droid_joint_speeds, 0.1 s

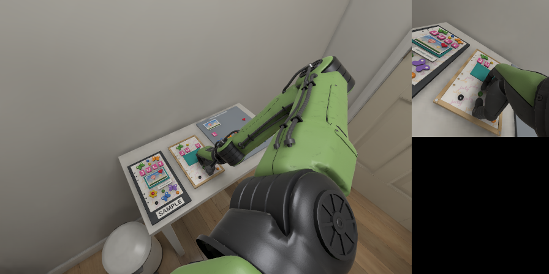R joints -56 96 127 -43 114, 344 -356 1, -1 11 -99, 95 -30 -4, 12, tips 18 28 106, 17 66 108, 6 44 74, -10 40 66. Torso joints 677. Base. Head -51 48. Camera 101 -61 622, 42 -52 -75, -78 -63 0

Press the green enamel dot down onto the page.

[0.06, -0.22, -0.04, 0.10, -0.25, 0.87, 0.000, 0.000, 0.000, 0.000, 0.000, 0.000, 0.000, 0.000, 0.000, 0.000, 0.000, 0.000, 0.012, 0.000, 0.000, 0.00, 0.00, 0.00]
